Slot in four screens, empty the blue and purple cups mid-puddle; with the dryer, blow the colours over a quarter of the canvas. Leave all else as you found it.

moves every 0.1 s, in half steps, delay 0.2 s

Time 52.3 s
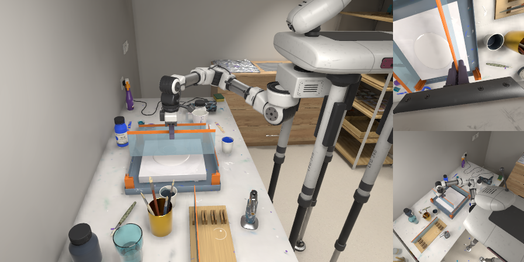C529 R477639481499600500507500400003e527594556

R505502434
R505508428500498500500
R506522441
R503538463
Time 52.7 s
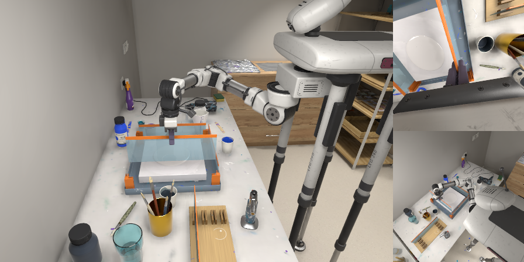C529 R478640468499600500508500400003e520593547

R502542483
R501538494500500500500
R500528500
R501520502
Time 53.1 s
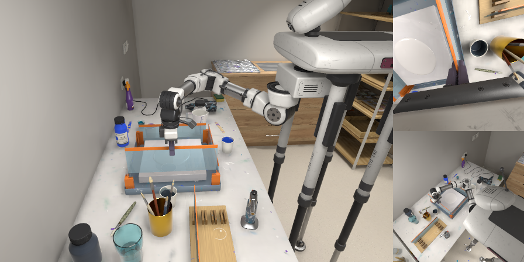C529 R479648463499600500508500400003e517597544

R500514500
R500514500
R500514500
R500512500
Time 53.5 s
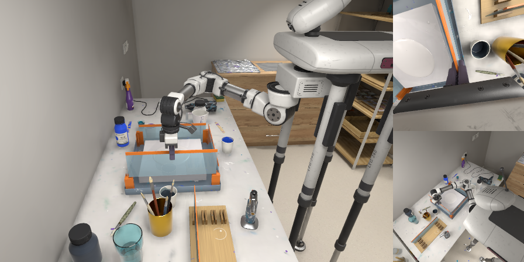C529 R479652463499600500508501400003e517599544

hold
hold
hold
R500506500
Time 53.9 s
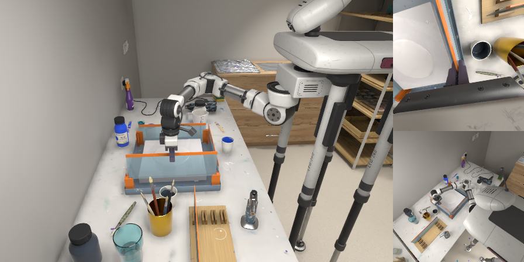C529 R479654463499600500508500400003e517600544

R500516500
R500528500
R500538500
R500546500
R500548500
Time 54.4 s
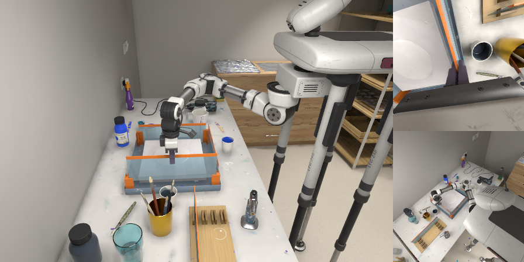C529 R479658463499600501508501400003e516602545

R500546500
R500538500
R500528500
R500518500
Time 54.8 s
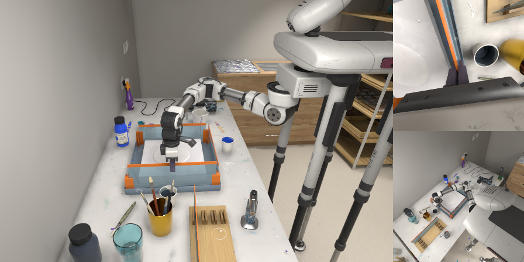C529 R478669463499600501508501400003e516607545

R500512500
R500508500
R500504500
hold
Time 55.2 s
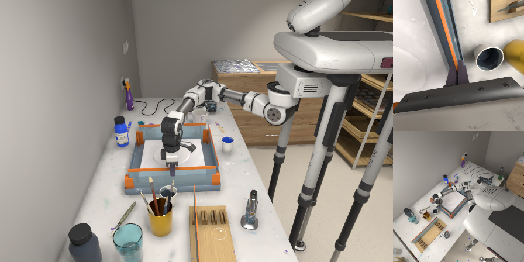C529 R478673463499600500508501400003e516609544

hold
R500500500500500500521
hold
hold
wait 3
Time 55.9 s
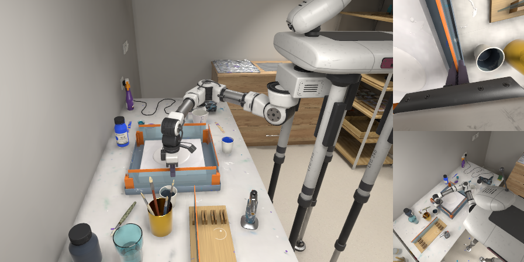C529 R478673463499600501508501400013e516609544

hold
hold
R500488500
R500470500
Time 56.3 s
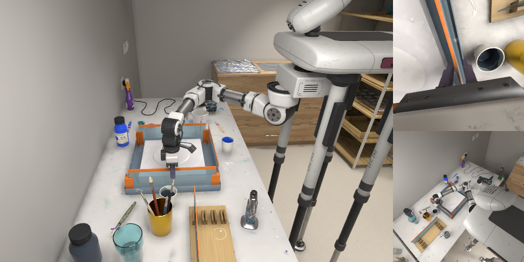C529 R478673463499600501508501400024e516609544

R500442500
R502422499500504500500
R505424488500516500500
R511440475500528500500
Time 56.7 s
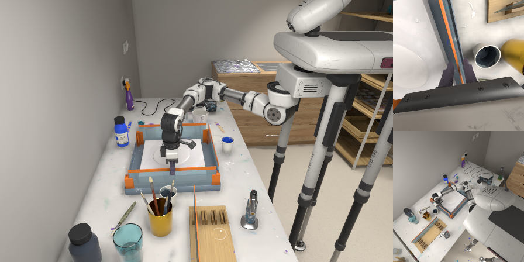C529 R478664462499600500508500400024e516603544

R514462470500534500500
R514482467500538500500
R514490467500538500500
R514490467500538500500
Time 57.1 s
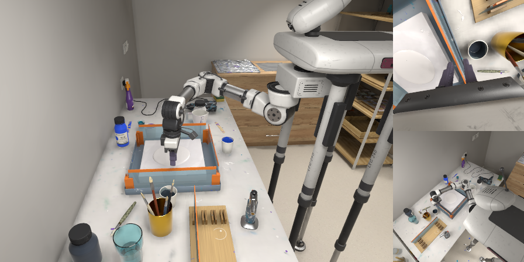C529 R481653457499600501487500401024e515597540

R514490467499538498500
R516490469499538498500
R516490469500538500500
R517490468500538500500
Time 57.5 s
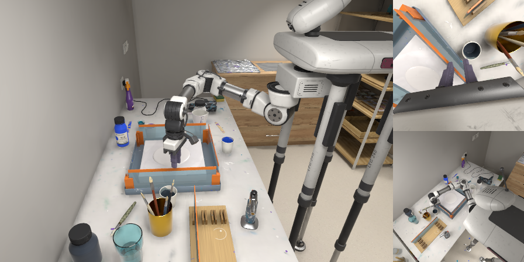C529 R484651450499600500459500409024e512594535

R517490468500538500500
R519490469500538500500
R517490470500538500500
R516490469500538500500
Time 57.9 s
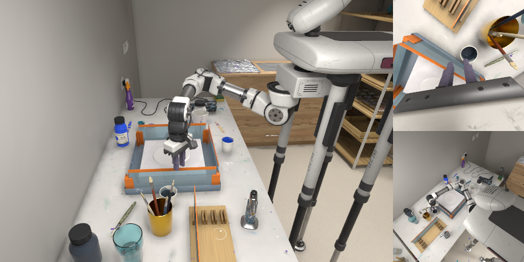C529 R488649443499600500435500424024e511591530

R519490469500538500500e492492475
R519490469500538500500
R519490469500538500500
R519490469500540500500
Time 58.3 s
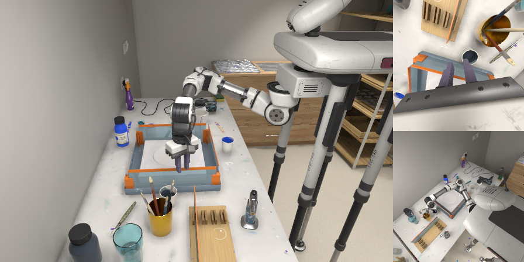C529 R492646437499600501416500446024e509588524

R520490471500540500500
R520490471500538500500
R520492473500534500500
R516492476500530500500
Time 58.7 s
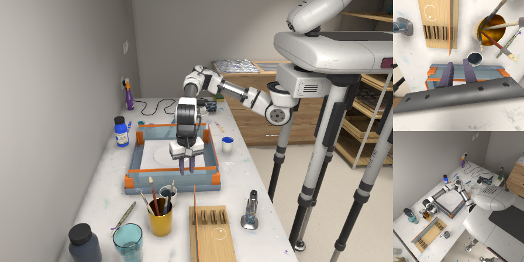C529 R496644430499600501404499473024e508584518

R512494483500524500500
R507496489500514500500
R503498495499506498500
hold
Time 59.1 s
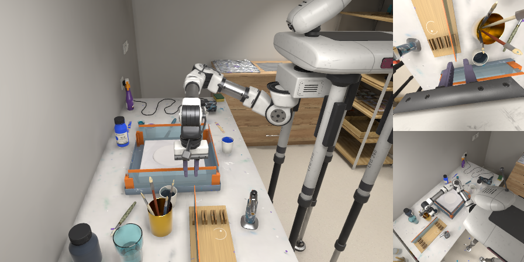C529 R499643425499600501400499493024e508581514

hold
hold
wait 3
R501502489
R504504471
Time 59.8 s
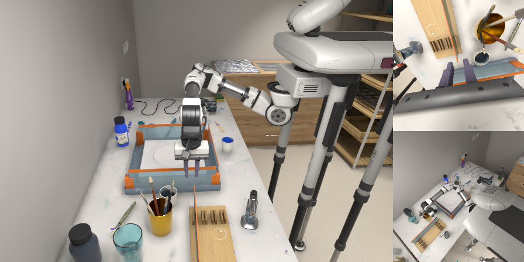C529 R499642425500600500400500495024e508582514

R508508444
R510510421
R513512403
R514516395
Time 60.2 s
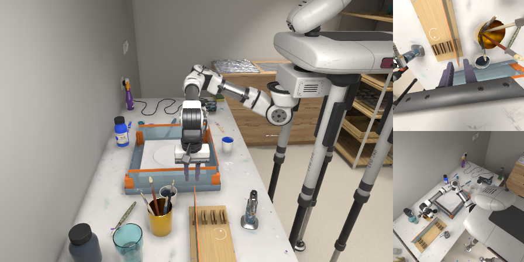C529 R500644416500600500400500495024e506583503

R514522395
R513534403
R509562436
R504586471
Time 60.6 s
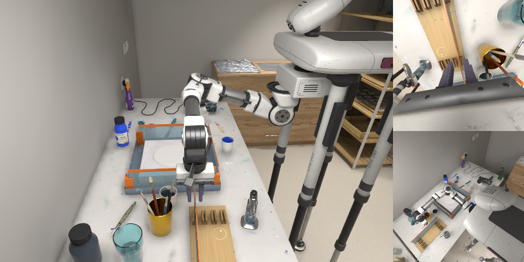C529 R503648394500600501400500494024e505586481

R501586492498500501500
R500572500
R500554500
R500536500
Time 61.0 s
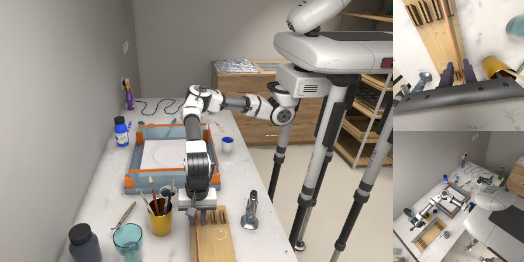C529 R504664388499600501400500494024e504595477

R500518500
hold
hold
hold
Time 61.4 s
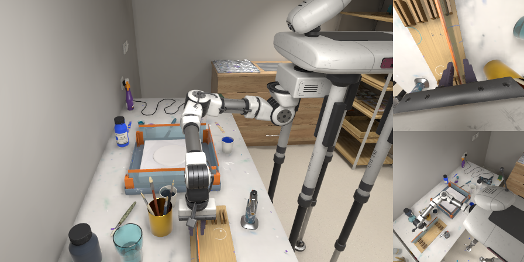C529 R504671387499600500400499494024e504597476

R500500500500500500476
hold
hold
hold
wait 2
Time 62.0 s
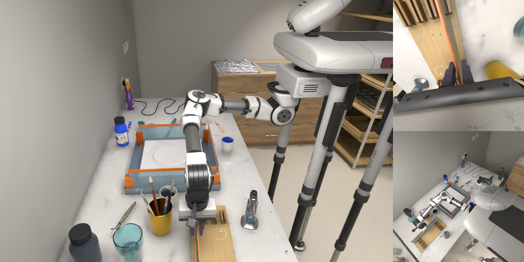C529 R504671387499600500400499494003e504597476

hold
hold
R500486500
R500472500
R500452500
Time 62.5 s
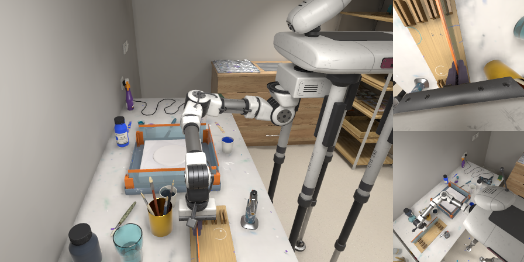C529 R504670387499600500400499494003e504597476

R500434500
R498414501
R500402500
R500394500
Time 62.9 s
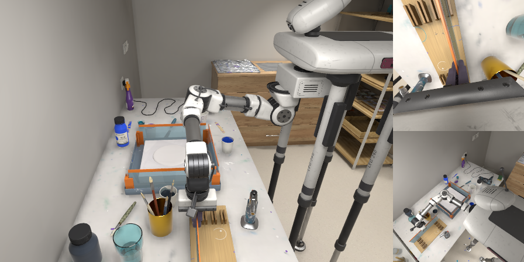C529 R504657388499600500400499494003e505590477

R500392500
R500392500
R500394500
R498394501
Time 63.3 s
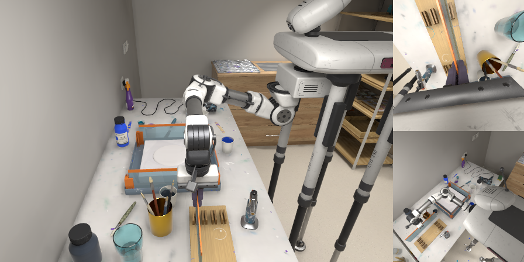C529 R504634388500600500400500494003e508580478

R495396504
R481410524
R461432547
R442466568
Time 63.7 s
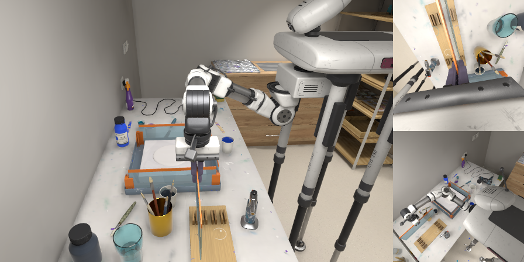C529 R502612390500600500400500494003e512571478

R434494578
R433506582
R435506585
R438504588
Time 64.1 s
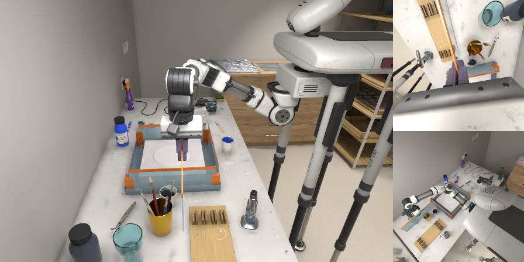C529 R489608406500600500400500494003e511570491

R440500588
R443498588
R445500590501498502500
R447500593
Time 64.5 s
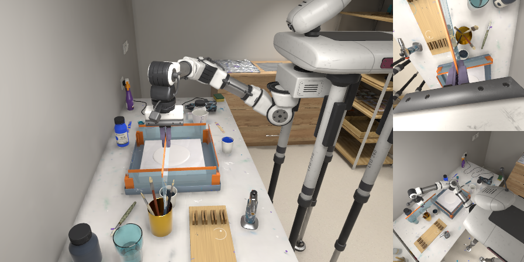C529 R476609425500600500400500494003e510572506

R450498596500500500500
R452498596
R454500595
R457500595
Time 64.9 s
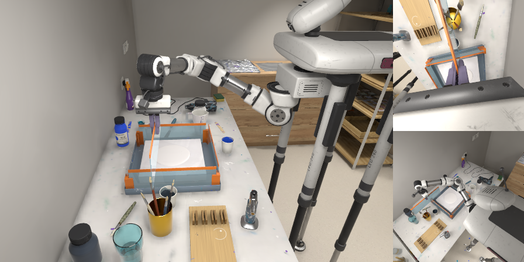C529 R465609446500600500400500494003e513574519

R459498598
R463498600500498500500
R466502600
R468514599
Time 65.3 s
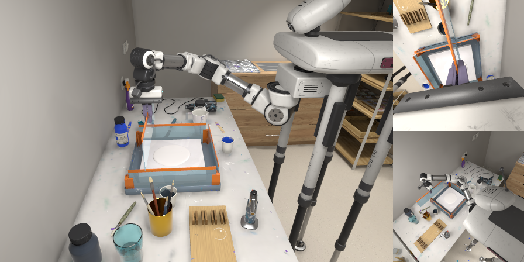C529 R457609468500600500400500493003e516576530

R471530594
R476550584
R481566578
R485576572
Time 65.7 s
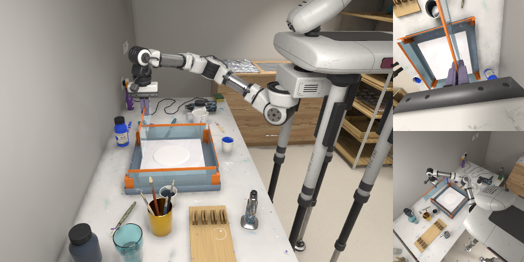C529 R451615488500600500400500493003e520581541

R485576570
R485570564
R487562557
R492544540
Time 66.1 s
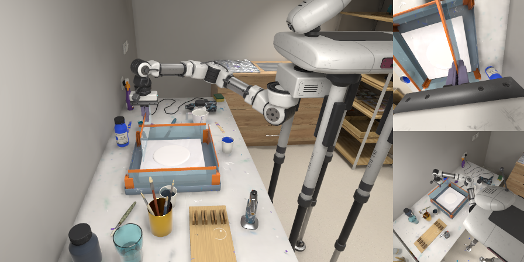C529 R447632503500600500400500493003e523590550

R495526525
R499510511
hold
hold
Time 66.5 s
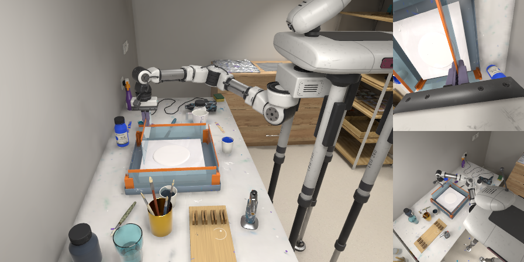C529 R446639510500600501400500493003e524593553

hold
hold
hold
R500500500
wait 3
R492498499
R482500497500498500500
R466502497
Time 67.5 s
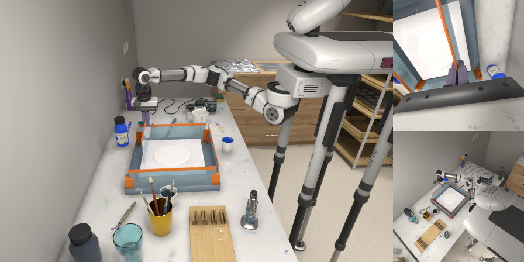C529 R446639510500600501400500493003e524593552

R449502495
R432504494
R426508491501500502500
R440522493
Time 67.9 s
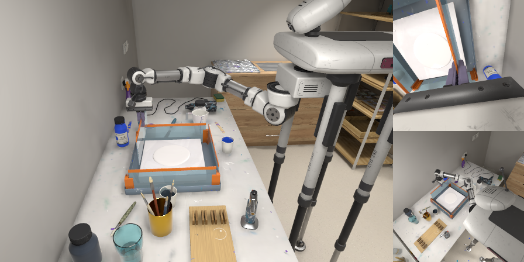C529 R437639509500600500400500492003e517594543

R462536495
R482542500
R494538499
R500528500
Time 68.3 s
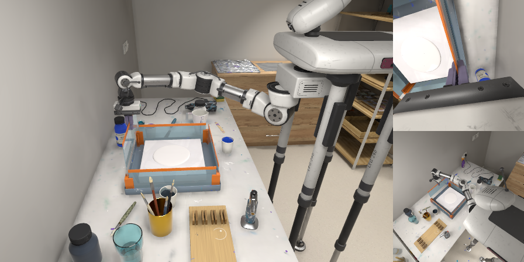C529 R426645508500600501400500492003e511598535

R500518500
R500516500
R502516499
R500514500
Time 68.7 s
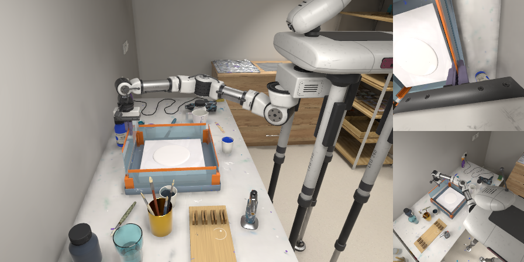C529 R426651508500600501400500492003e511600536

R500510500
R500506500
hold
hold
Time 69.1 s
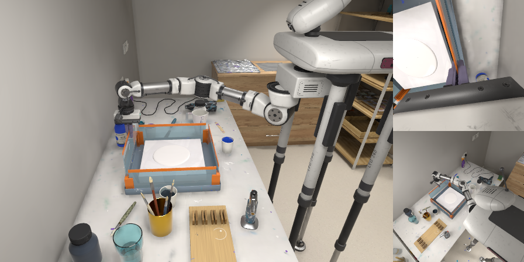C529 R426654508500600501400500492003e511602536

hold
R502504499
R502514499
R500528500
R500540500
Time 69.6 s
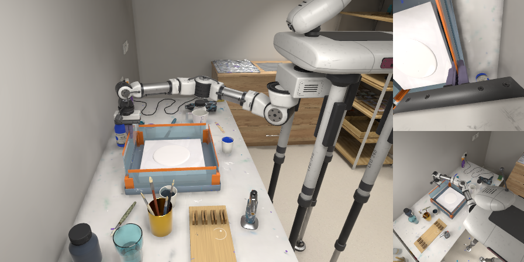C529 R426655508500600501400500492003e511602536

R500548500
R500548500
R500544500
R501540502
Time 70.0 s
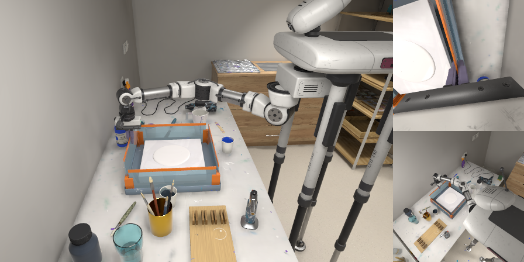C529 R426664508500600501400500492003e511607537

R500528500
R500518500
R500512500
R500508500
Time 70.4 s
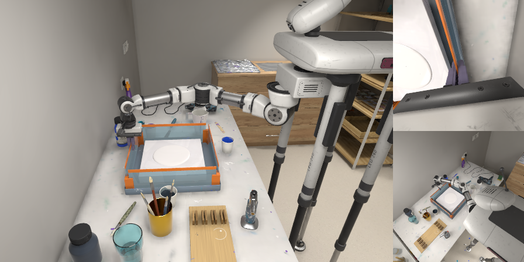C529 R426672508500600501400500492003e511611537

R500504500
hold
hold
R500502500500500500521
hold
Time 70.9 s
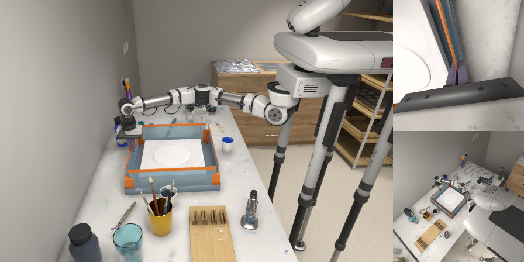C529 R426673508500600501400500492003e511611537

hold
hold
hold
hold
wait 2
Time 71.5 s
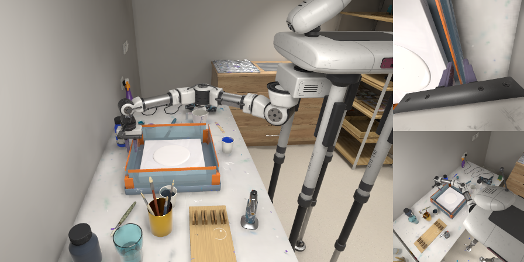C529 R426674508500600501400500492024e511611537

hold
hold
R500486500
R500468500
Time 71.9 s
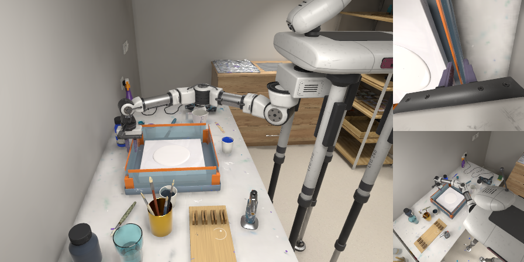C529 R426674508500600501400500492024e511611537

R500440500
R505420496
R522412482494500499500
R543416464489500499500
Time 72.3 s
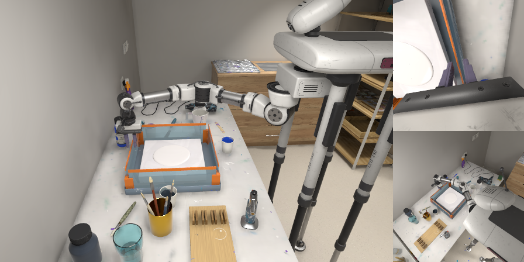C529 R426662507500600501400500492024e512605537

R563428448483500498500
R573438437480500498500
R577444433479500497500
R579446432479498497500
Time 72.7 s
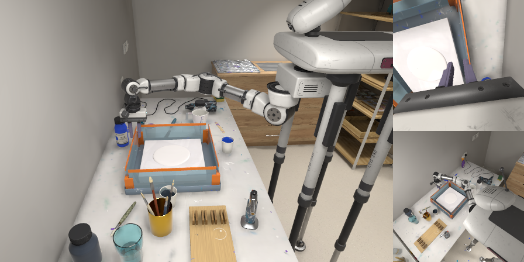C529 R438646497500599490400499492024e517599545

R579446432479500497500
R578446431479500497500
R578444431479500497500
R576444432479500497500
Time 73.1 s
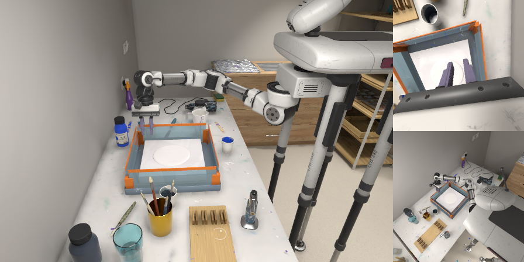C529 R455634482501597475400499492024e523597552

R573448437479500497500
R565454444482500497500
R548466458487500497500
R530480473490498498500
